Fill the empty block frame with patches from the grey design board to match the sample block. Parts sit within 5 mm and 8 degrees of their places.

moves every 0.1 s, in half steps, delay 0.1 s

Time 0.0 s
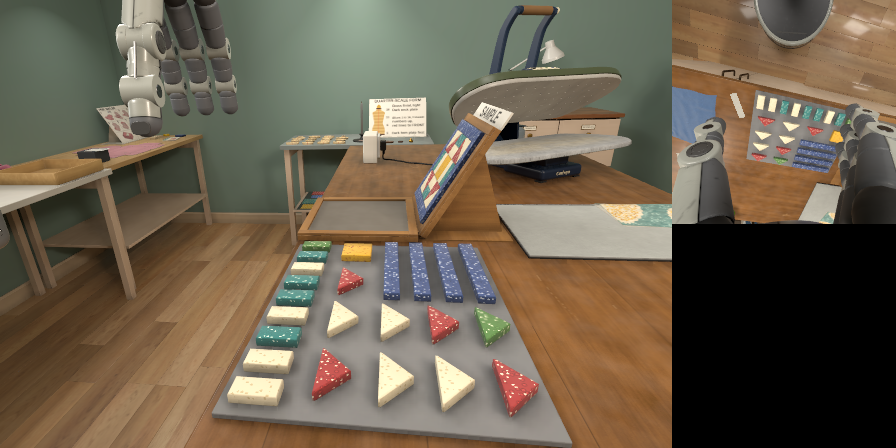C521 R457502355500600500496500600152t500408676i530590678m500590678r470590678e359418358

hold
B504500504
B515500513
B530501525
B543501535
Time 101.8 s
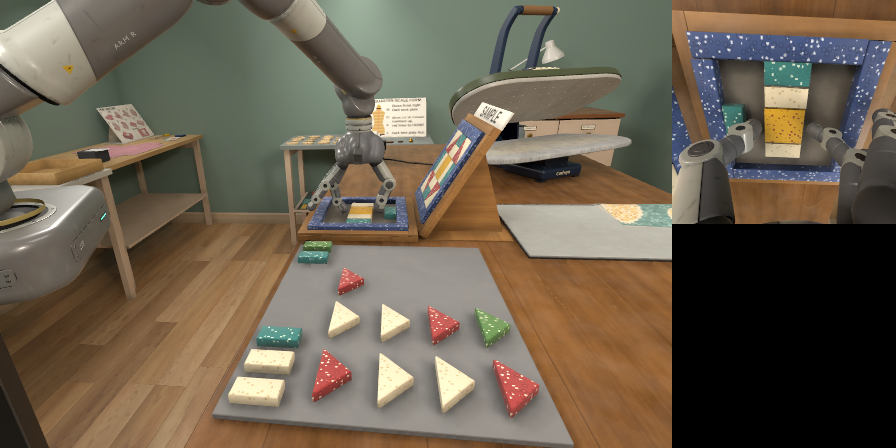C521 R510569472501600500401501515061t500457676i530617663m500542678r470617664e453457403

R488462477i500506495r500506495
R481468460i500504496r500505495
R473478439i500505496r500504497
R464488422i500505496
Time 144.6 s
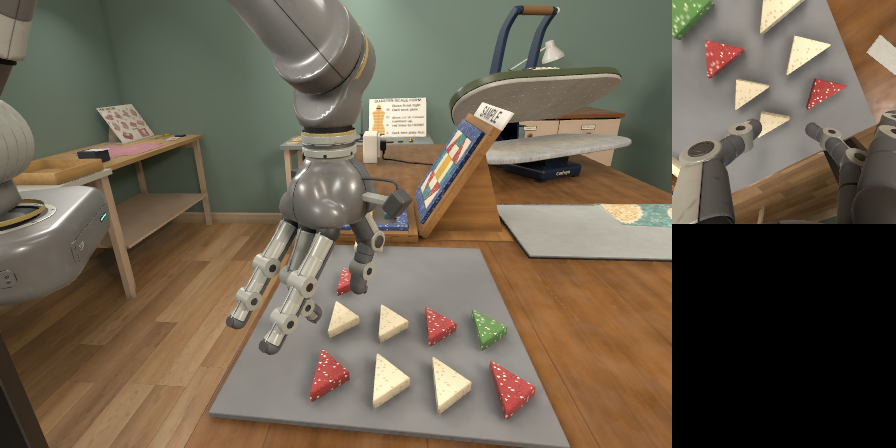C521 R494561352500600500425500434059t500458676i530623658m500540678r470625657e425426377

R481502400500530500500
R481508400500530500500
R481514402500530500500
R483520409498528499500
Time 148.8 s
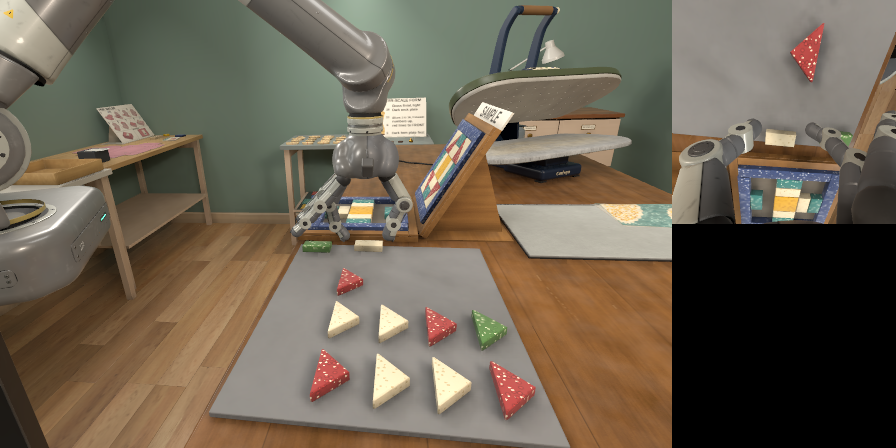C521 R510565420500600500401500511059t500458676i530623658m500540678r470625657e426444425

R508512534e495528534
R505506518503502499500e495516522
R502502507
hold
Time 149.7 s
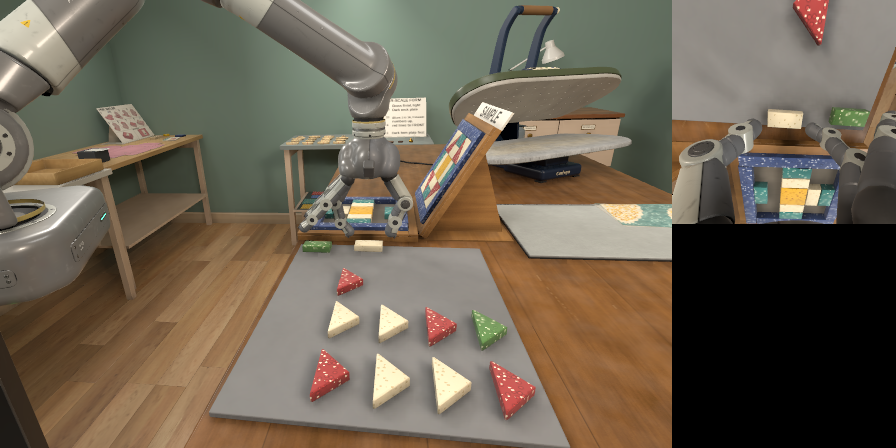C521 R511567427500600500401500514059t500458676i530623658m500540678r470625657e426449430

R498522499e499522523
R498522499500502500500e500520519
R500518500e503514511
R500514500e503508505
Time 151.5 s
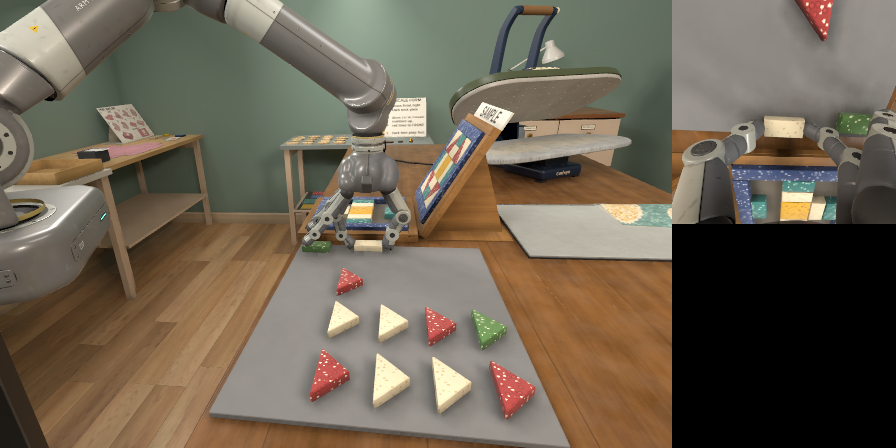C521 R511573427500600500401500515052t500461676i530615665m500536678r470617664e427453434

R500488500
R500480500i500503498r500504497
R502470501500498500500
R503462505500494500500
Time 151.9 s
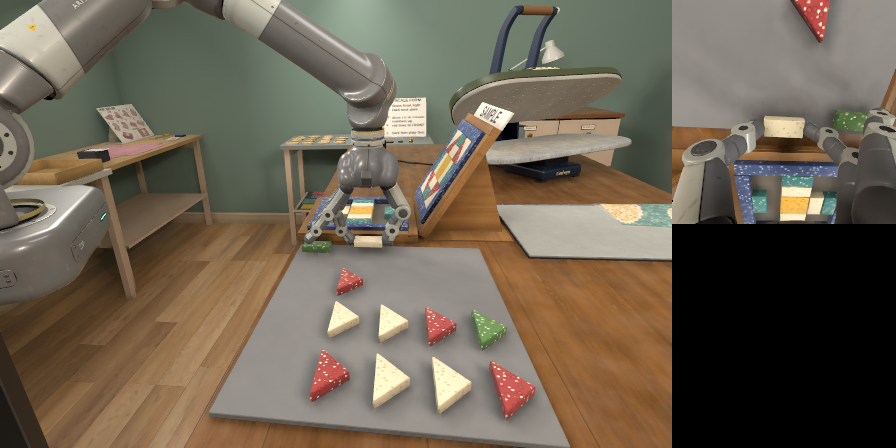C521 R511569427500600500401500515052t500461676i530615666m500536678r470615665e425452434

R501462511498488499500
R503466518498482499500
R505476525500476500500
R507488530500470500500
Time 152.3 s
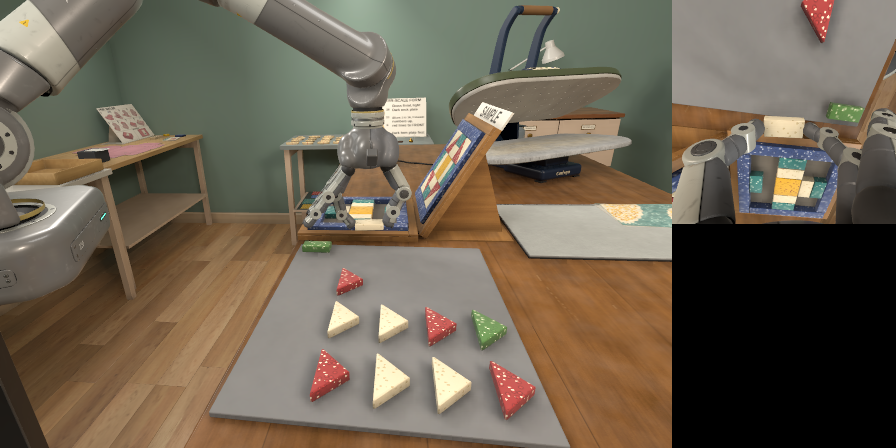C521 R512562431500600500400500501052t500461676i530616664m500536678r470616665e423449432

R509496532500466500500
R508498536500462500500
R508500536500462500500
R508500534500464500500
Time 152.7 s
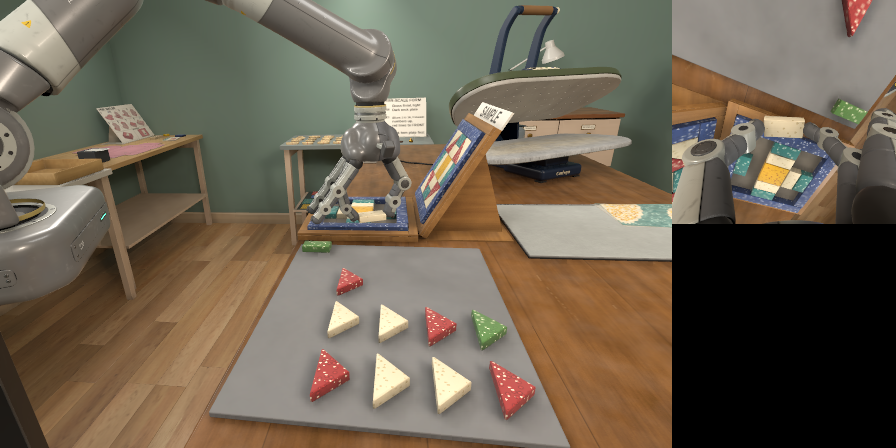C521 R514561439500600500404500473052t500461676i530616664m500536678r470616665e425449432

R508500536502464501500
R508500536502464501500
R508500534500464500500
R508500534501464498500
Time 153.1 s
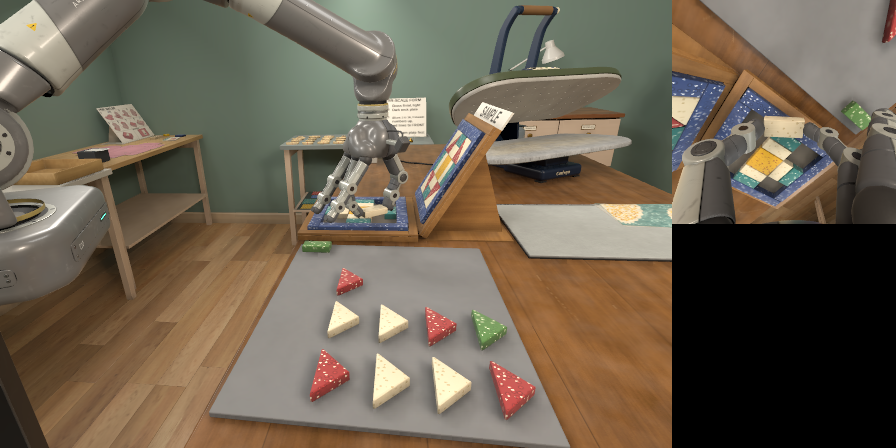C521 R516561446500600500415500448052t500461676i530616664m500536678r470616665e427451432

R508500536501464498500
R508498536500464500500
R508498536500464500500
R508500536500464500500
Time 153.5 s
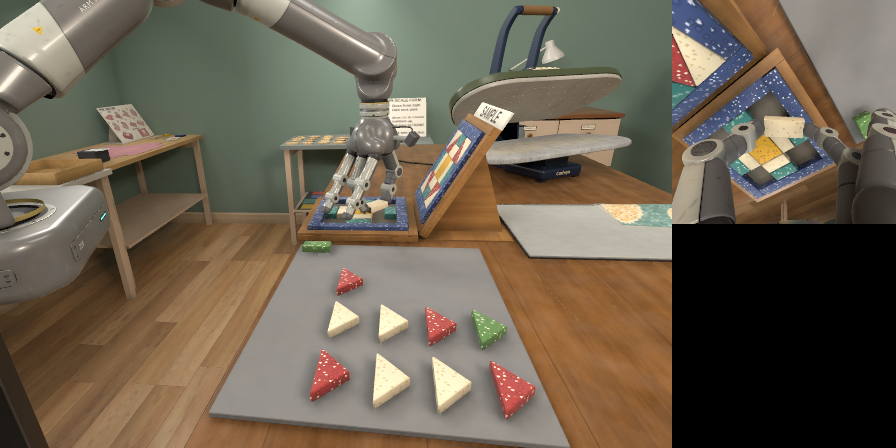C521 R517561455500600500433500426052t500461676i530616664m500536678r470616665e429453432

R506500533502462501500
R508500534503462499500
R508504534501464498500
R506510535500464500500
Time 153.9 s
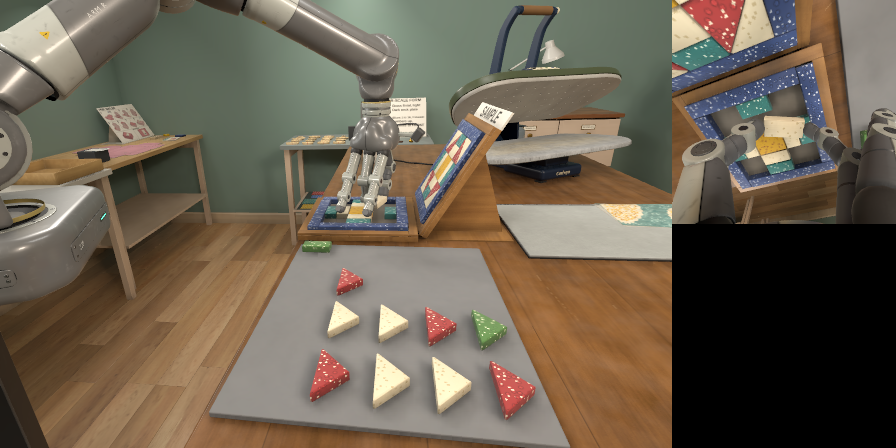C521 R519561462501600500457500410052t500461676i530616664m500536678r470616665e432455432

R506516535500466500500
R507516530501470498500
R505514523503476499500
R505514518502480501500
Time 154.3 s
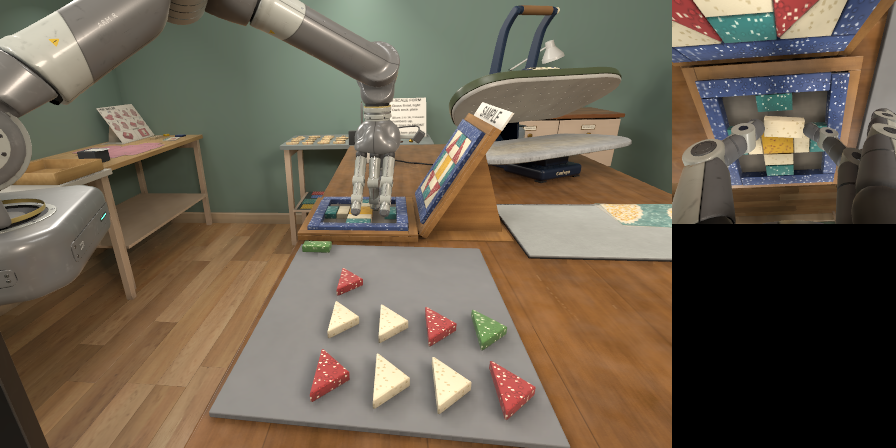C521 R520565469501600500479501402052t500461676i530616664m500536678r470616665e435460433

R505510512500488500500
R502506507500494500500
hold
hold
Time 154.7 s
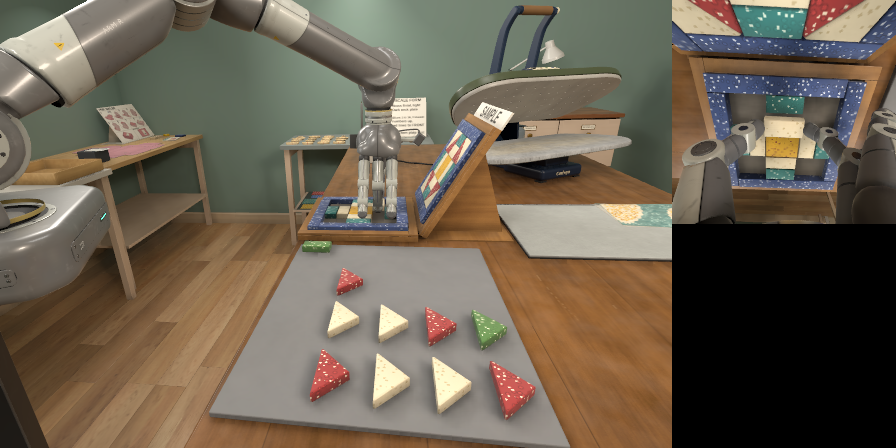C521 R521567471500600500486501401052t500461676i530616664m500536678r470616665e436462434

R500500500500500500500
hold
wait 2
R501502498r500501499
R501506498i500501499m500495499
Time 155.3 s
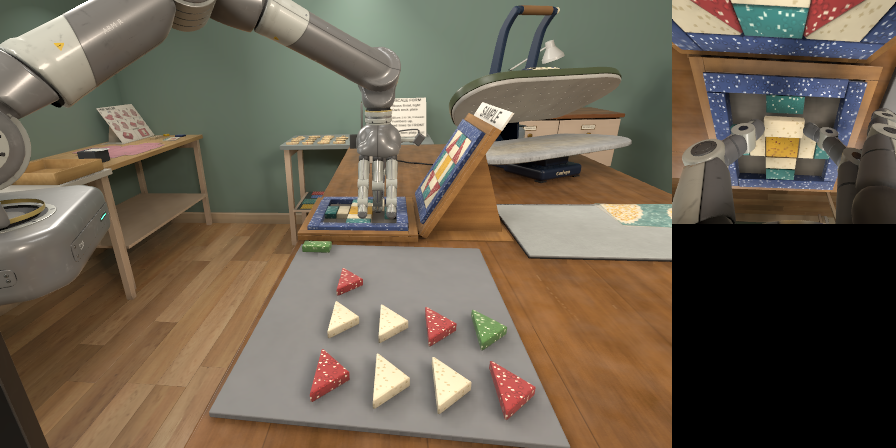C521 R521567471500600500486500401052t500461676i530616664m500536678r470616665e436462434

R500512500i500502498m500496499r500502498
R500516500
R500516500t500502500i500504497r500505496
R500514500
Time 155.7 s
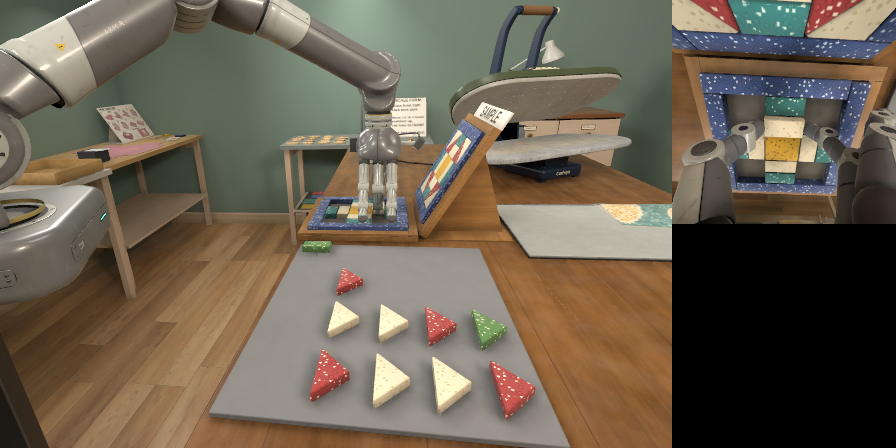C521 R521570471500600500486500401052t500461676i530614666m500537678r470613666e437463434

R501510498i500505496
R501506498
Rm500497500r500504497
hold
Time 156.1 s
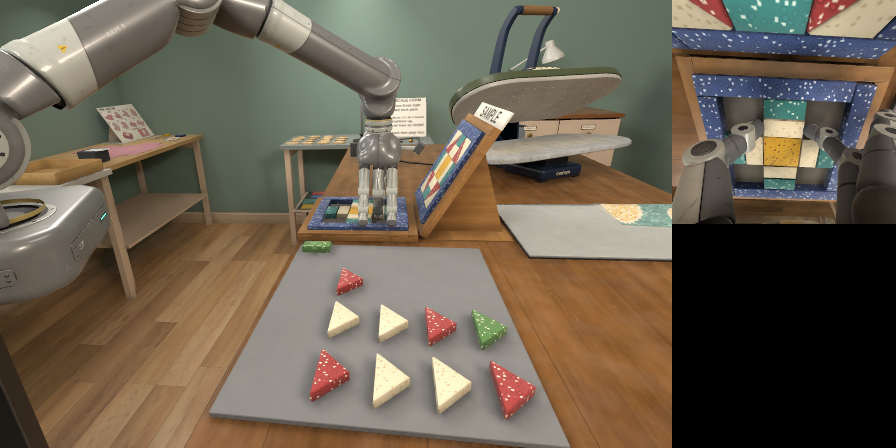C521 R521571471500600500486500401052t500461676i530618663m500536678r470616664e437464434

R500500500i500502498
hold
Ri500502499
Rt500501500i500502499m500499500
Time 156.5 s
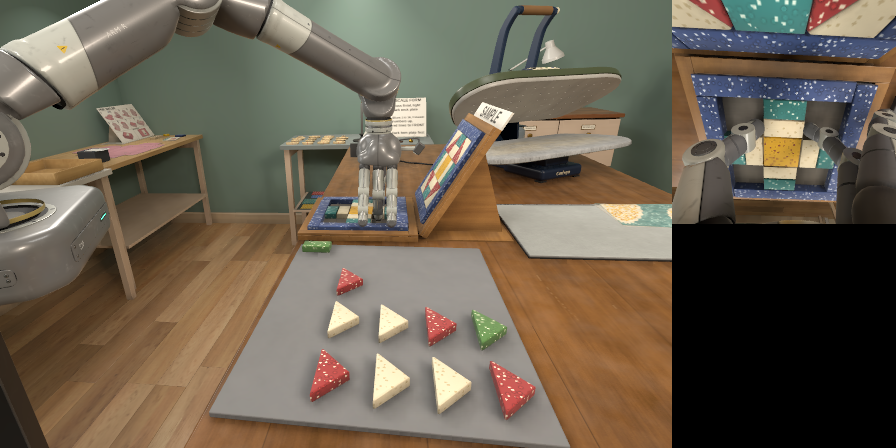C521 R521572471500600500486500401052t500461676i530617664m500537678r470620661e437464434

R500500500t500499500i500501499m500501500r500499501
Rt500497500m500502500
Rt500496500m500504500
hold
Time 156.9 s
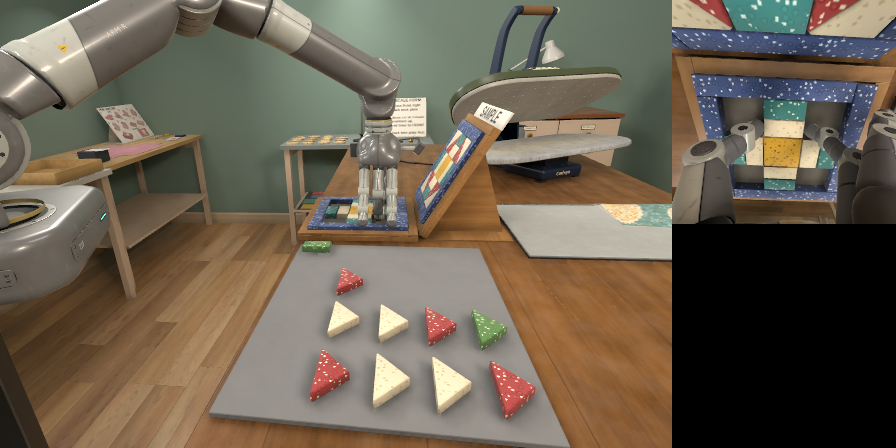C521 R521572471500600500486500401055t500460676i530616665m500538678r470619662e437464434

hold
hold
R500498500
R500488500m500501500
R500476500i500505496r500502498
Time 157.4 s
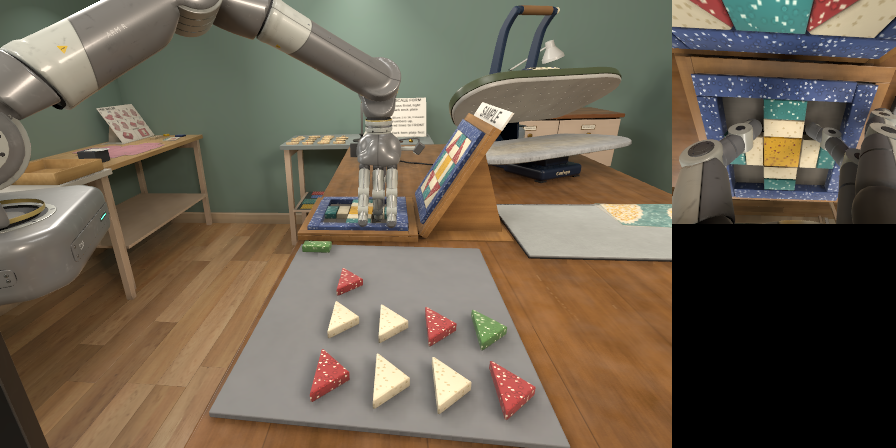C521 R521571471500600500486500401060t500457676i530615665m500541678r470619662e437463434

R500466500i500506495r500504497
R500462500m500499500r500505496
R500468500i500505496
R498478499i500505496r500503497
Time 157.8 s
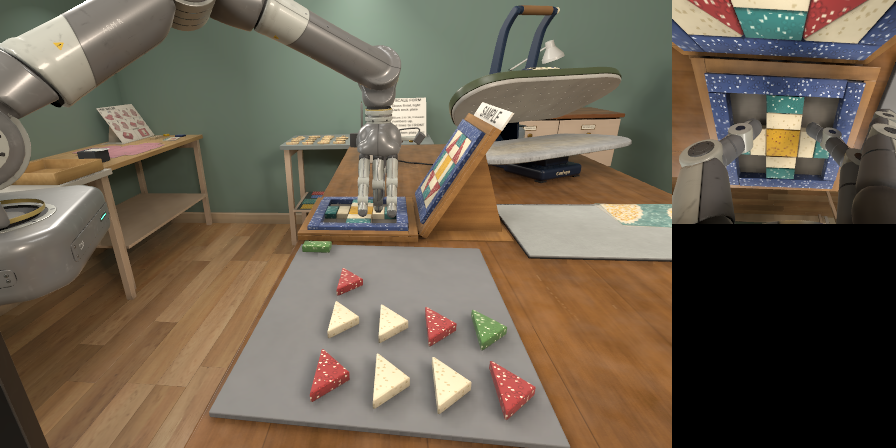C521 R521564471501600500486501401060t500457676i530618663m500541678r470622659e436460433

R500488500i500505496
Ri500504496r500503497
Ri500503497r500504496
Ri500503497
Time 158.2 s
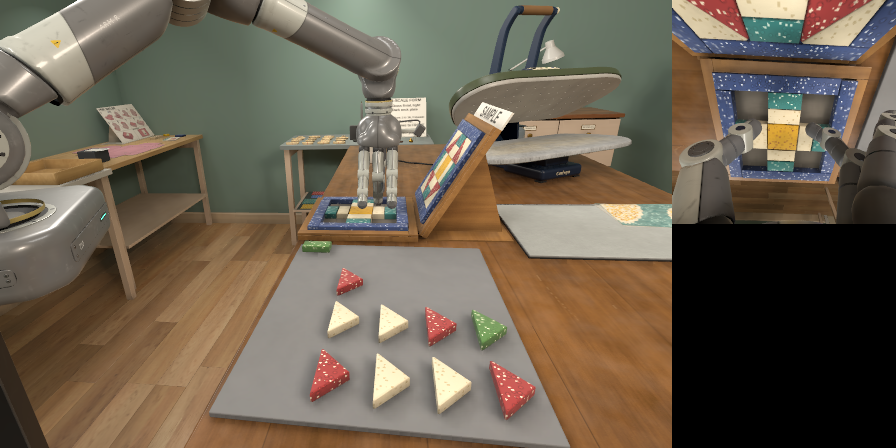C521 R521562471500600500486500401060t500457676i530622660m500540678r470621660e435460433

Ri500505496m500501500r500505496
Rt500493502m500507502
Rt500476505m500524504r500503497
Rt500461502i500501499m500534502
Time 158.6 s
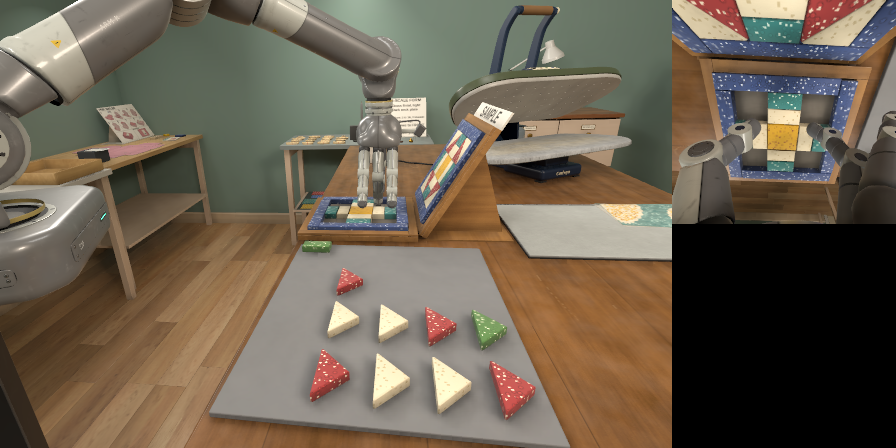C521 R521562471500600500486500401076t500450679i530625657m500549681r470625657e435460433

Rt500458498m500541498
Rt500472496m500529496
hold
Rt500492497
